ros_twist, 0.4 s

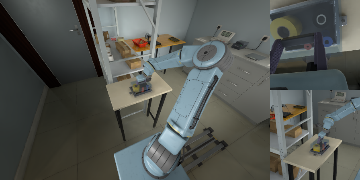R 538 -163 97, 34 0 -94, -1 -100 0, 59. Camera 14 152 610, 64 -28 -71, -40 -92 0

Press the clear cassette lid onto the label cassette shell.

twist: {linear: {x: 0.000, y: -0.001, z: -0.032}, angular: {x: 0.00, y: 0.00, z: 0.00}}
gripper: {position: 0.049}
